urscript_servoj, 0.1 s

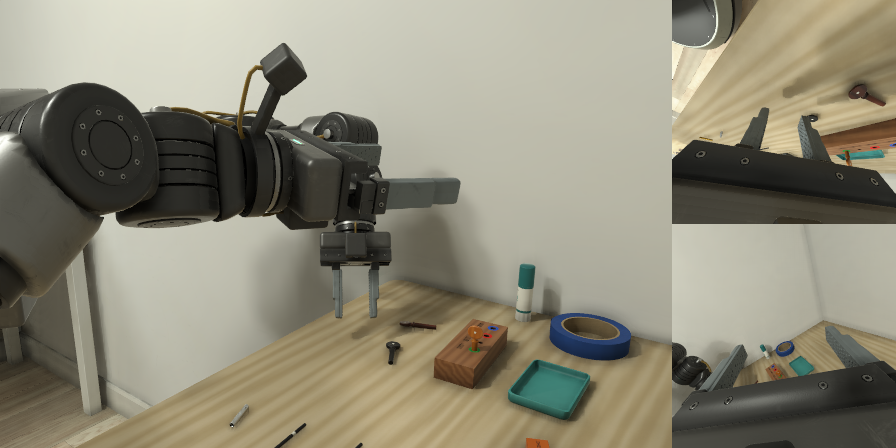R joints 9 75 25 141 -49 -31 -62, 507 -404 313, 98 19 -7, 18 -98 -13, 110. L joints 87 -5 -78 52 -78 12 41, 571 -107 47, -14 -47 -87, 96 -30 0, 42. Torso joints 558. Camera 302 -857 392, 29 92 -25, 95 -30 0
servoj([0.1561, 1.3030, 0.4388, 2.4632, -0.8468, -0.5349, -1.0883]) # right
rq_move(0) # right
servoj([1.5100, -0.0954, -1.3648, 0.9042, -1.3691, 0.2081, 0.7093]) # left
rq_move(158) # left
set_torso([0.558])

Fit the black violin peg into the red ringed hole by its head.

servoj([0.1558, 1.3024, 0.4383, 2.4630, -0.8467, -0.5349, -1.0895]) # right
servoj([1.5162, -0.1067, -1.3728, 0.8731, -1.3703, 0.2272, 0.6902]) # left
